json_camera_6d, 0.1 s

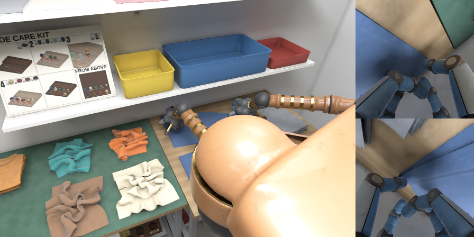R 361 -26 1404, -22 23 95, -94 22 -27, 51, tips 0 -35 179, -20 0 142, 0 35 179, -42 0 179. L -39 21 1359, -22 23 95, -94 21 -27, 46, tips 0 33 179, -20 0 142, 0 -33 179, -27 0 179. Base. Camera 920, 1 -77 -64
{"right": {"position": [0.361, -0.026, 1.404], "rotation": [0.270, 0.949, -0.165, -0.937, 0.219, -0.272], "gripper": 0.051, "thumb": [0.000, -0.035, 0.179], "index": [-0.020, 0.000, 0.142], "middle": [0.000, 0.035, 0.179], "ring": [-0.042, 0.000, 0.179]}, "left": {"position": [-0.039, 0.021, 1.359], "rotation": [0.262, 0.950, -0.169, -0.939, 0.210, -0.272], "gripper": 0.046, "thumb": [0.000, 0.033, 0.179], "index": [-0.020, 0.000, 0.142], "middle": [0.000, -0.033, 0.179], "ring": [-0.027, 0.000, 0.179]}, "base": [0.000, 0.000, 0.000]}

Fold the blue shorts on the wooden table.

{"right": {"position": [0.355, -0.035, 1.418], "rotation": [0.269, 0.949, -0.162, -0.937, 0.219, -0.272], "gripper": 0.051, "thumb": [0.000, -0.035, 0.179], "index": [-0.020, 0.000, 0.142], "middle": [0.000, 0.035, 0.179], "ring": [-0.042, 0.000, 0.179]}, "left": {"position": [-0.049, 0.002, 1.384], "rotation": [0.260, 0.952, -0.162, -0.939, 0.210, -0.272], "gripper": 0.046, "thumb": [0.000, 0.033, 0.179], "index": [-0.021, 0.000, 0.142], "middle": [0.000, -0.033, 0.179], "ring": [-0.028, 0.000, 0.179]}, "base": [0.000, 0.000, 0.000]}
